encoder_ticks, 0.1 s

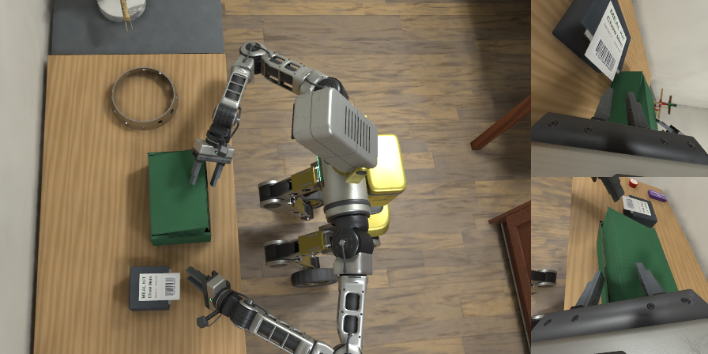R joints 61 44 -56 122 -106 61 -32, 433 -24 138, 33 70 -63, 88 1 47, 57. L joints 46 82 -56 117 -76 25 43, 481 245 106, 63 -61 -47, 7 -57 82, 24. Torso joints 316. Base. Camera 476 473 1650, -14 -31 -94, -99 9 12
2739,2546,1413,3435,845,2738,1683,57,2574,2979,1414,3374,1181,2331,2532,24,316,0,0,2048

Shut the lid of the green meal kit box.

2745,2532,1410,3398,924,2781,1695,62,2466,2991,1469,3329,1524,2284,2228,24,316,0,0,2048
